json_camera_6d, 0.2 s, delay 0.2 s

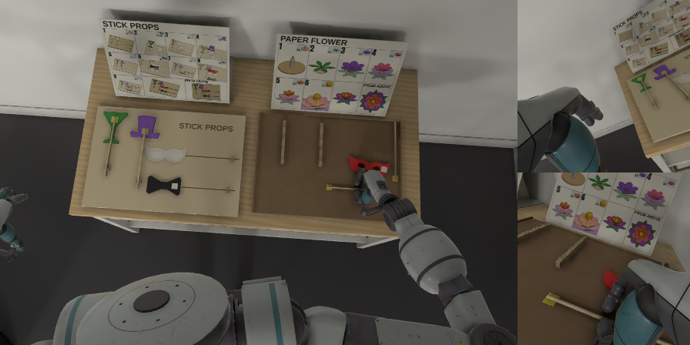R 345 57 1534, -30 21 93, 8 -97 24, 5, tips 24 40 133, 27 76 135, 9 54 92. L -674 138 1226, -2 24 97, 13 96 -23, 119, tips 21 14 152, 30 -130 154, 6 -130 154. Base. Camera 1504, 1 -24 -97
{"right": {"position": [0.345, 0.057, 1.534], "rotation": [-0.951, -0.142, -0.274, 0.076, -0.968, 0.239], "gripper": 0.005, "thumb": [0.024, 0.040, 0.133], "index": [0.027, 0.076, 0.135], "middle": [0.009, 0.054, 0.092]}, "left": {"position": [-0.674, 0.138, 1.226], "rotation": [0.992, -0.121, 0.046, 0.129, 0.964, -0.232], "gripper": 0.119, "thumb": [0.021, 0.014, 0.152], "index": [0.030, -0.130, 0.154], "middle": [0.006, -0.130, 0.154]}, "base": [0.000, 0.000, 0.000]}

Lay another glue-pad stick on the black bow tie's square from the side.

{"right": {"position": [0.345, 0.057, 1.535], "rotation": [-0.952, -0.141, -0.273, 0.075, -0.968, 0.240], "gripper": 0.005, "thumb": [0.024, 0.040, 0.133], "index": [0.027, 0.076, 0.135], "middle": [0.009, 0.054, 0.092]}, "left": {"position": [-0.674, 0.137, 1.226], "rotation": [0.992, -0.121, 0.046, 0.129, 0.964, -0.232], "gripper": 0.119, "thumb": [0.021, 0.014, 0.152], "index": [0.030, -0.130, 0.154], "middle": [0.006, -0.130, 0.154]}, "base": [0.000, 0.000, 0.000]}
